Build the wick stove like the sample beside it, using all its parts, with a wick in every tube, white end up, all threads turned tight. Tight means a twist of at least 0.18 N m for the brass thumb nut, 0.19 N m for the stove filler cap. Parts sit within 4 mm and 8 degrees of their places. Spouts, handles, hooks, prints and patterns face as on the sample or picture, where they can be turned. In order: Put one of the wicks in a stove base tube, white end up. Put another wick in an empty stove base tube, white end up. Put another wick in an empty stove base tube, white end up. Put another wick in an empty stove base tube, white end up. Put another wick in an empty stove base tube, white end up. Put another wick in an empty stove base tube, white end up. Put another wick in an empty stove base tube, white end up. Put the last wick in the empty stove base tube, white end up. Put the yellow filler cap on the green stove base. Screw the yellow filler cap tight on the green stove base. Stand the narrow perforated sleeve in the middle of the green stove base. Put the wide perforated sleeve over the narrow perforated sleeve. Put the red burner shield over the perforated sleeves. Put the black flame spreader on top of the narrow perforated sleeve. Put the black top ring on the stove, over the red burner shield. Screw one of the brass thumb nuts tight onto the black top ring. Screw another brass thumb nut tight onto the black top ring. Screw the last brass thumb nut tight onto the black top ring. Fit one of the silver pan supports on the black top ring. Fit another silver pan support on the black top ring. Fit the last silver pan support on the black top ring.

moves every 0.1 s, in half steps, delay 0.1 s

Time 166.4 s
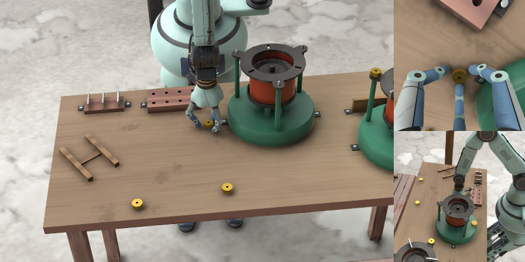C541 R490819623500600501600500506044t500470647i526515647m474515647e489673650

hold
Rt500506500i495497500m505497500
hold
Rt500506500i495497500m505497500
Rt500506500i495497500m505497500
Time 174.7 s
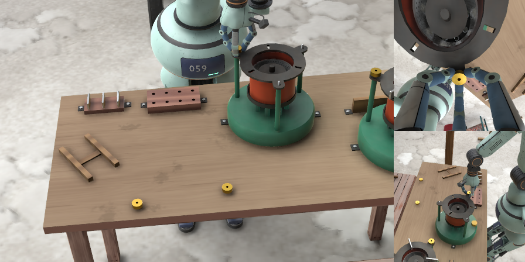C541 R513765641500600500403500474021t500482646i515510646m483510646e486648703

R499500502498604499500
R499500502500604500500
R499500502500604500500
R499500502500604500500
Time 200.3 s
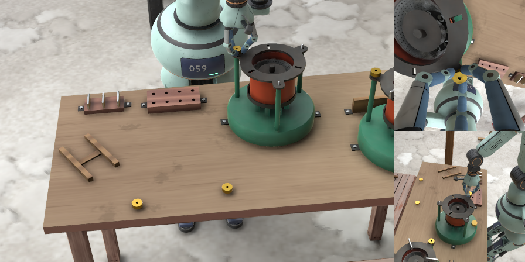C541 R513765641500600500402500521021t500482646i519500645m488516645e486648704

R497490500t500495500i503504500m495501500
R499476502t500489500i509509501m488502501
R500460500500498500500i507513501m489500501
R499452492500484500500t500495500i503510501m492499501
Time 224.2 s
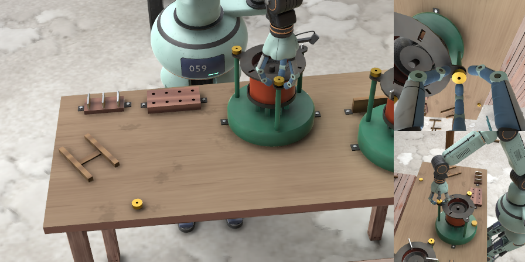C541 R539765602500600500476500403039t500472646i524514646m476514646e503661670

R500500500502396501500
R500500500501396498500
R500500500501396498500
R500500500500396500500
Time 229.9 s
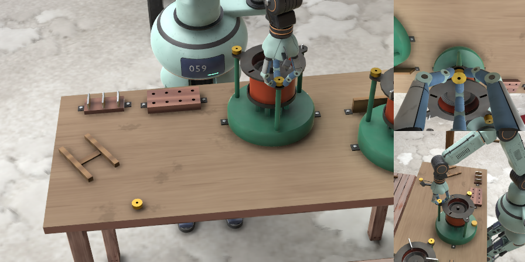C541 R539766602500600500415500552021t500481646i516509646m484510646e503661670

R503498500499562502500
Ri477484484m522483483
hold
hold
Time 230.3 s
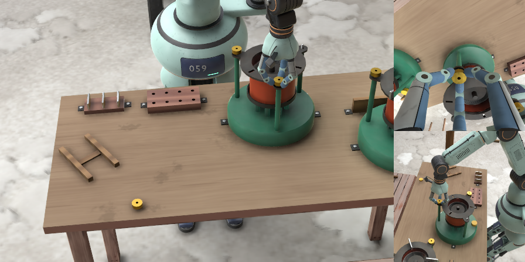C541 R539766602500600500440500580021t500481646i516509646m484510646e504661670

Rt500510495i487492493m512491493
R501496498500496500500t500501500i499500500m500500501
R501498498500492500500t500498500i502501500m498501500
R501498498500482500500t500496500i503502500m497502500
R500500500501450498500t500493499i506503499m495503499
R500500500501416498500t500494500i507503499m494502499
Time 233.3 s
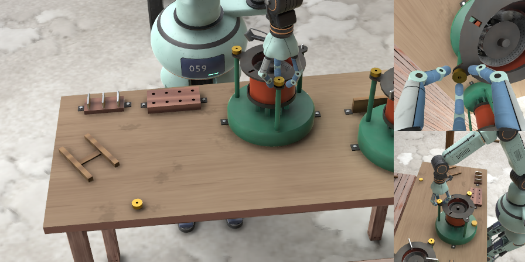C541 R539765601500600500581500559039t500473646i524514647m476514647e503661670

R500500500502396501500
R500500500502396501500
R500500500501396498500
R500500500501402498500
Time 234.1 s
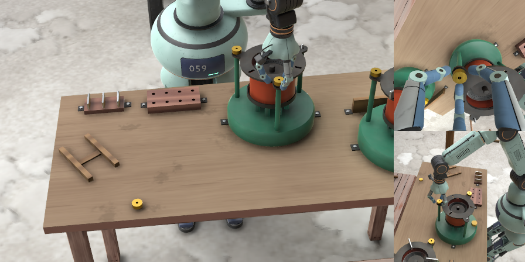C541 R539766602500600500469500595039t500473646i524514647m476514647e504661669

Rt500504501i495497500m505498500
R500500500500502500500
R500500500500504500500t500504500i495497500m505497500
R500500500500504500500t500506500i495497500m504497500
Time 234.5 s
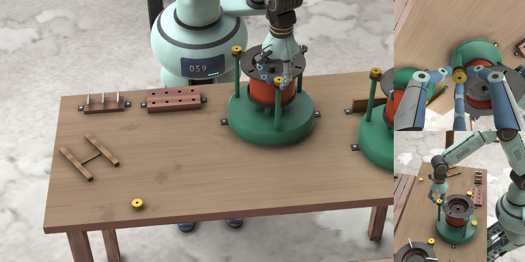C541 R539765602500600500470500595031t500476647i520512647m480512647e503661669

R500500500500504500500t500506500i495497500m504497500
R500500500500512500500t500505500i495497500m505497500
R500500500500546500500t500505498i494496497m506497497
R500500500499584502500t500512494i484491491m515491491
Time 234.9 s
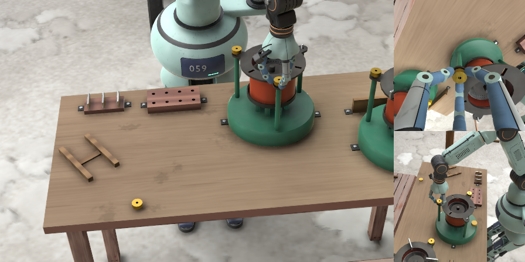C541 R539765601500600500479500598024t500480648i518510648m483511648e503661670

R500500500499602502500t500520489i475486483m524485484
R500500500498602499500t500521488i473486481m525484482
R500498500498602499500i473486482m525484483
R502498501500602500500
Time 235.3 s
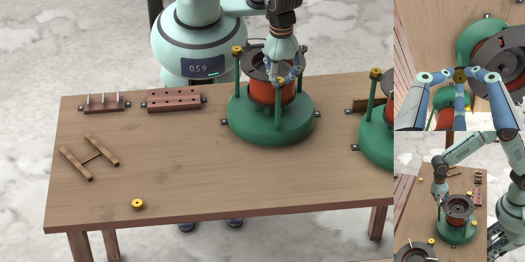C541 R539766601500600500551500586021t500482646i517509646m484510646e503661670

R502498501500604500500
R500498500500602500500
R500498500500604500500
R503498500500602500500
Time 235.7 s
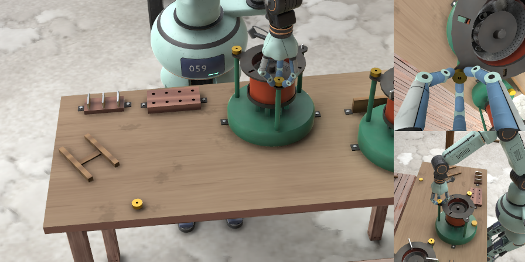C541 R539766602500600500597500525021t500481646i517508646m484510646e503661670

R503498500500604500500
R501498498500604500500i473488483m524485484
R501498498500602500500
R501498498499602502500
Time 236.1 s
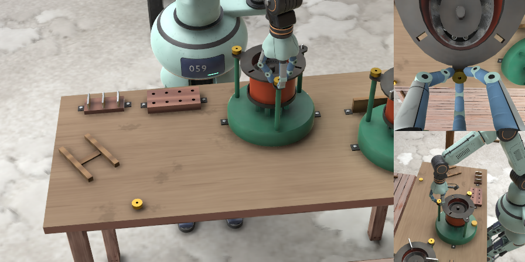C541 R539766602500600500586500449021t500481646i517508646m484509646e503661670

R501498498499602502500
R501498498498604499500
R501498498498604499500
R501498498500602500500
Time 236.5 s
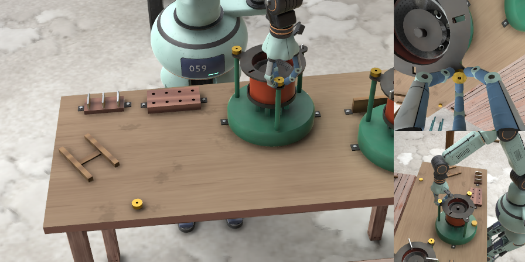C541 R539766602500600500525500403021t500481646i516508646m484509646e503661670

R501498498500604500500
R501498498499602502500
R500498500499604502500
R498498499498602499500i472491482m523482483
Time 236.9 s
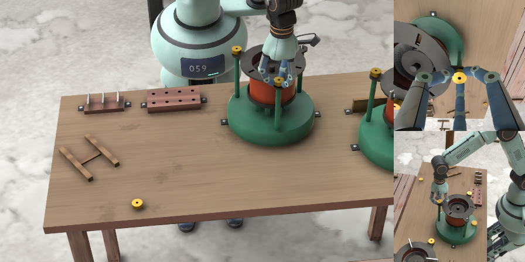C541 R539766602500600500449500414021t500482646i517506646m485512646e504661669

R498496499498604499500i471493483m521480484
R500496500500604500500
R500498500500604500500i469497483m519477484
R498496499499596502500i468499483m518474483
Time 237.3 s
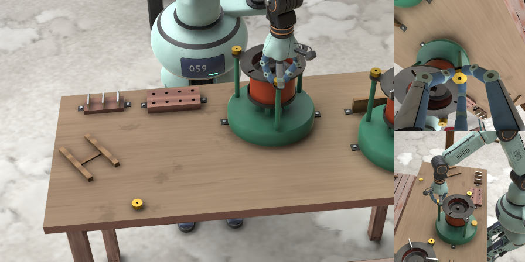C541 R539766602500600500403500475021t500483645i518502645m488515646e503661670

R497496500499560502500i468501483m516471483
R497496500500522500500t501519490i467503483m515470483
hold
Rt501519490i467505483m514468482
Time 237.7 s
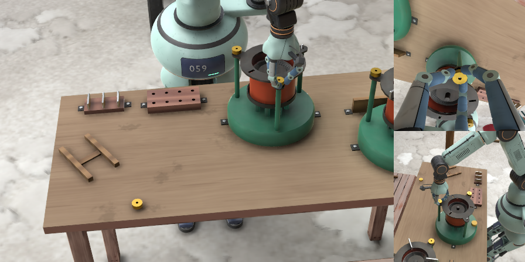C541 R539766601500600500401500510021t500482645i518501645m489516645e504661669

Rt501515493i474502488m513475487
Rt500505498i492499497m505493497
R497494500t500499500i501501500m499501500
Rt500497500i502502500m497501500
R498490499t500496500i503504500m495502500
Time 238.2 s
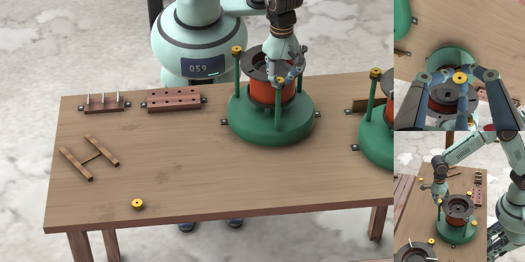C541 R539765602500600500401500511025t500480646i521501646m488518646e503661670

R500476500t500490500i509510500m488502500
R497462500500498500500t500489500i507512501m488499501
R482460491500484500500t500494500i503509501m491498501
R463470479500470500500t500499500m496497500
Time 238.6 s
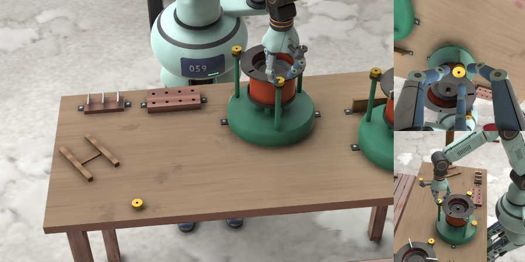C541 R539759601500600500400500509043t500469646i527511646m477517646e502660671

R448488469500466500500i499502500m498498500
R444508465500464500500
R444520465500464500500
R445524466500464500500i500501500
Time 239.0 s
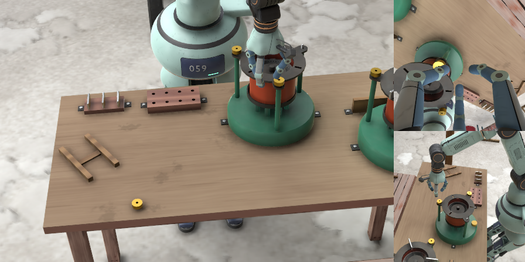C541 R527758594501600500402501482044t500470646i526514646m474515646e499660670

R445526466500464500500
R445528466499464502500
R447528467499464502500
R445528466500464500500
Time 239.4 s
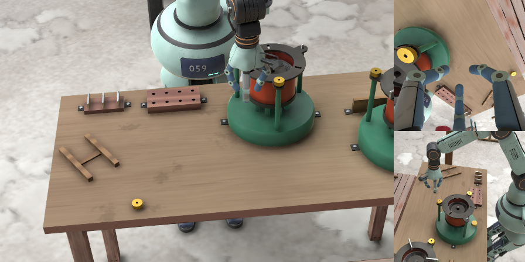C541 R515764587500600500410500456044t500470646i526515646m474515646e496663664

R445530466500464500500
R445530466499464502500
R447528467499464502500
R446528469500464500500
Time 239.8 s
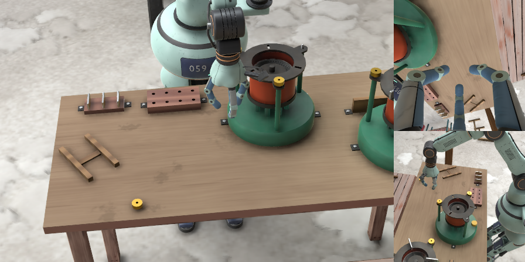C541 R503770580500600500426500433044t500470646i526515646m474515646e493667658

R447528467500464500500
R445530466500464500500
R447530467500464500500
R447530467500464500500
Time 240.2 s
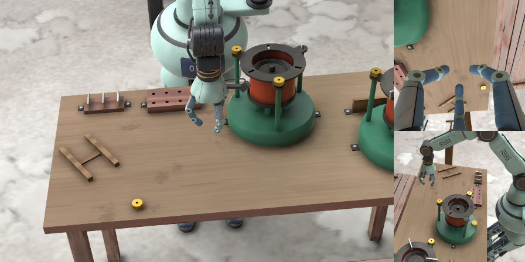C541 R491777573501600500447501415044t500470646i526515646m474515646e489673651

R445528466499464502500
R445528466499464502500
R446530469500464500500
R446530469500464500500
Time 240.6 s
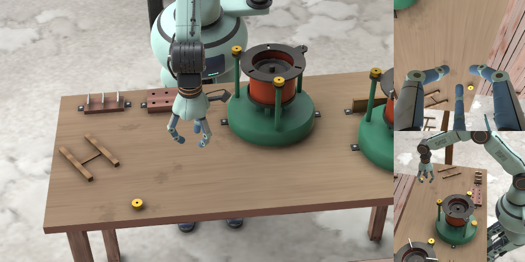C541 R479783565500600501472501404044t500470646i526515646m474515646e484680644

R445528466499464502500
R447528467498464499500
R445530466498464499500
R445530466499464502500
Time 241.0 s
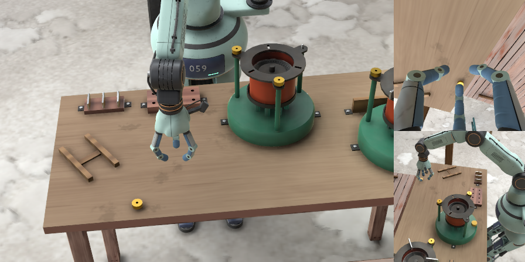C541 R467790558501600500499500400044t500470646i526515646m474515646e478689637

R447532467499464502500
R447532467500464500500
R447532467500464500500
R448536469500464500500
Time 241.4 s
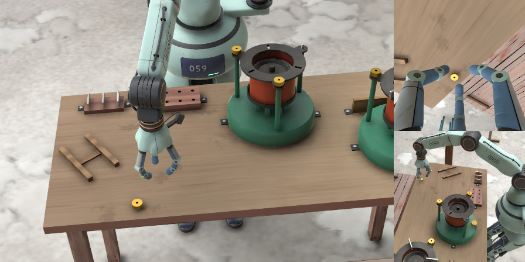C541 R454797551500600501527500404044t500470646i526515646m474515646e472701631

R452540471500464500500
R455542473497466500500
R464546478497468500500
R475546484500472500500
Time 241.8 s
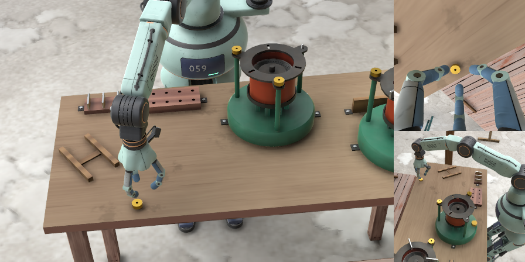C541 R444805545500600500552500414044t500470646i526515646m474515646e466717626

R487528490500484500500
R497508498499494502500
hold
hold
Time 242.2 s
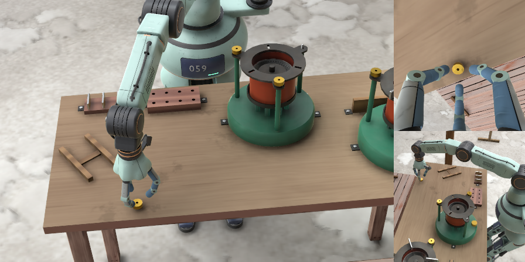C541 R442810543500600500561500421044t500470646i526515646m474515646e464727625

R498516499
R496532499
R496540502
R499538502
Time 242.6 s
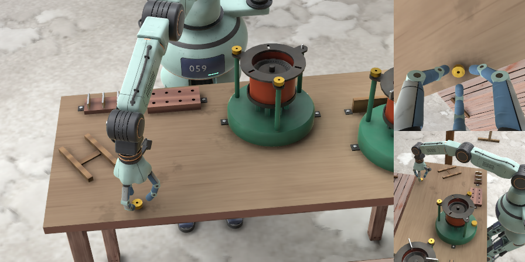C541 R441815543500600500561500421044t500470646i526515646m474515646e464729624

R500524500
hold
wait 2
Rt500504500i496498500m504498500
hold
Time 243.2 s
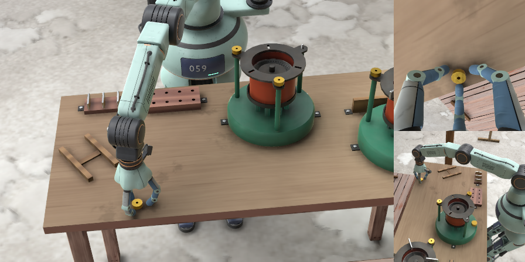C541 R441819544500600500561500420044t500470646i526515646m474515646e463732624

Rt500504500i496498500m504498500
Rt500504500i496497500m504498500
Rt500504500i496497500m504498500
Rt500504500i496497500m504498500
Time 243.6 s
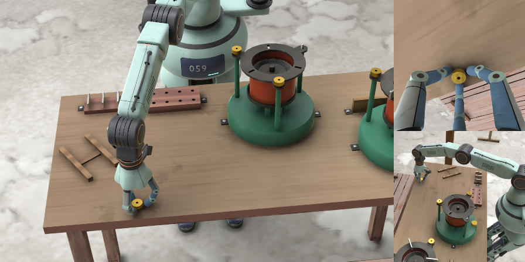C541 R441819544500600500561500420032t500476646i521512647m479512646e463732624

Rt500504500i496498500m504498500
Rt500504500i496498500m504498500
Rt500499500i496498500m499500500
Rt500503499i496498498m504497498
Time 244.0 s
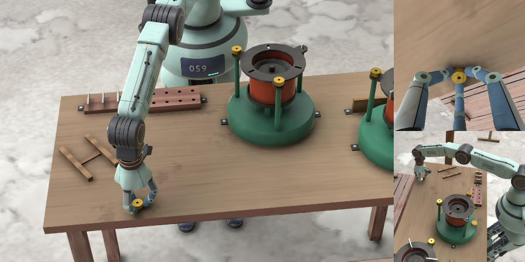C541 R441819544500600500561500420025t500479647i517510647m482511647e463732624

Rt500509496i489494494m512493494
Rt500512495i487492492m516491492
R500486500500496500500m514492493
R500460500500490500500
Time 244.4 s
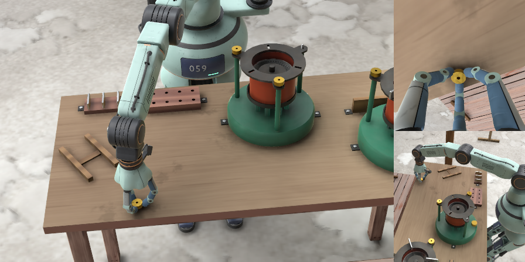C541 R441819544500600500561500421022t500480646i515509646m483510646e463732624

R504438505500480500500t500511495
R510424510500470500500
R518422516500464500500t500512495m514492493
R526424522501462498500t500514494i486491492m516490491
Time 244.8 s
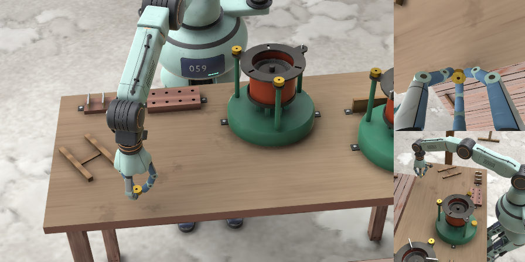C541 R442805545500600500574500433022t500480646i515509646m483510646e464721626

R533432530501462498500t500515493i484489491m518489490
R541440536500462500500t500516493i483489490m519489489
R549448542500462500500
R555456547503462500500
